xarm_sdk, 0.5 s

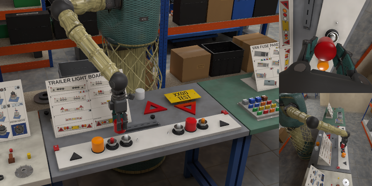R 852 -385 128, 0 1 -100, 100 -1 0, 57. Base. Camera 2149 -792 1058, -81 32 -49, 36 93 1
arm.set_servo_cartesian([852.2, -385.4, 128.4, -179.7, -0.4, 89.5])
arm.set_gripper_position(429)
base.move(0.0, 0.0, 0.0)

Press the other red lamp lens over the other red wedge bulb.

arm.set_servo_cartesian([876.1, -433.0, 118.9, -180.0, -0.1, 89.5])
arm.set_gripper_position(344)
